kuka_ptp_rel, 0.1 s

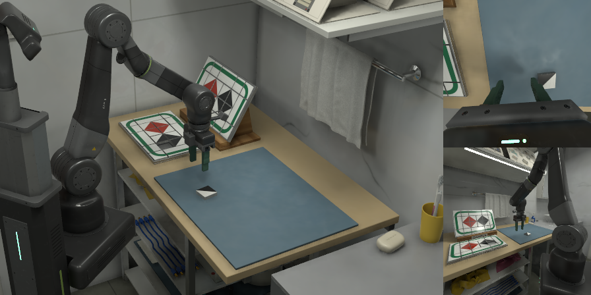R joints 30 24 103 1 52 -1, 363 -248 75, 1 1 -100, -50 -87 -1, 58. Torso joints 347. Base. Camera -1330 -1089 1215, 79 36 -50, 42 -91 2

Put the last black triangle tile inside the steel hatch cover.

PTP_REL {A1 2.79, A2 0.36, A3 0.43, A4 -0.05, A5 -0.91, A6 -3.12}
